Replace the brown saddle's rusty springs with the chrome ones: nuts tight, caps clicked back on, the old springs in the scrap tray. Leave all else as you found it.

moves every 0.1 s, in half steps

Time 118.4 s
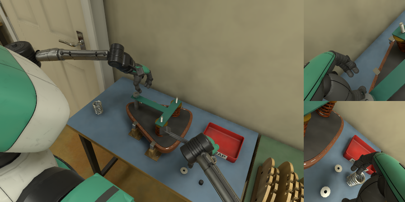C543 R541643344500600500555500583060t515509624i524584625m507584625r490540566l479539559e552586241 L494628416500600500430500429032t522472623i523426625m506426626r490460566l479461560e390584401

L463502478t491505501
L482502464t493510502
L500502457t497515502
L522502463t502515502
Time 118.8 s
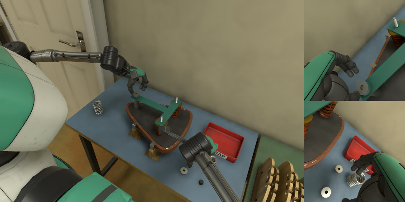C543 R541643344500600500555500584060t515509624i524584625m507584625r490540566l479539559e552586241 L490628410500600500430500429038t506478623i523426625m506426626r490460566l479461560e386585401

L538502476t507512502e537494501
L542500503t510504501e539492500
L535500523t509498501
L516500537t507493500
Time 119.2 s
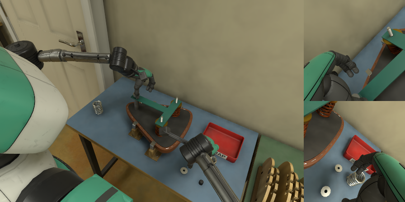C543 R541643344500600500555500583060t515509624i524584625m507584625r490540566l479539559e552587241 L497628411500600500430500429051t518492625i523426625m506426626r490460566l479461560e393584401

L497500542t502489500
L478498532t497488499
L463500521t493488499
L457500504t490493499
